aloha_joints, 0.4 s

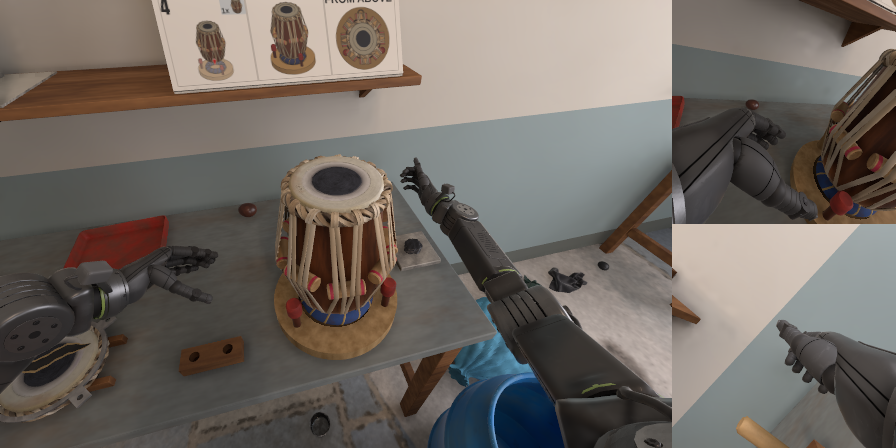R joints 40 30 -16 46 136 -26 -14, 732 -346 847, 61 79 0, 79 -61 1, 0, tips 54 81 67, 19 68 88, 4 71 94, -11 66 89, -27 57 77. L joints 25 57 -26 131 65 -51 73, 453 112 918, -4 -81 -59, -100 0 6, 76, tips 13 5 104, 17 -83 106, 3 -83 105, -11 -84 102, -23 -84 88. Torso joints 614. Base. Head -14 43. Camera 134 -20 1290, 71 -18 -68, -24 -97 0
[0.431, 1.003, -0.453, 2.294, 1.136, -0.889, 1.277, 0.94, 0.013, 0.005, 0.104, 0.017, -0.083, 0.106, 0.003, -0.083, 0.105, -0.011, -0.084, 0.102, -0.023, -0.084, 0.088, 0.703, 0.527, -0.282, 0.795, 2.378, -0.457, -0.252, 0.00, 0.054, 0.081, 0.067, 0.019, 0.068, 0.088, 0.004, 0.071, 0.094, -0.011, 0.066, 0.089, -0.027, 0.057, 0.077, 0.614, 0.000, 0.000, 0.000, -0.245, 0.748]

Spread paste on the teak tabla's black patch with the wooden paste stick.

[0.431, 1.003, -0.454, 2.294, 1.136, -0.889, 1.277, 0.94, 0.013, 0.005, 0.104, 0.018, -0.084, 0.106, 0.003, -0.083, 0.105, -0.011, -0.084, 0.102, -0.023, -0.084, 0.088, 0.666, 0.442, -0.318, 0.905, 2.321, -0.305, -0.225, 0.00, 0.054, 0.080, 0.067, 0.020, 0.068, 0.088, 0.004, 0.071, 0.094, -0.011, 0.066, 0.089, -0.027, 0.058, 0.077, 0.614, 0.000, 0.000, 0.000, -0.246, 0.747]
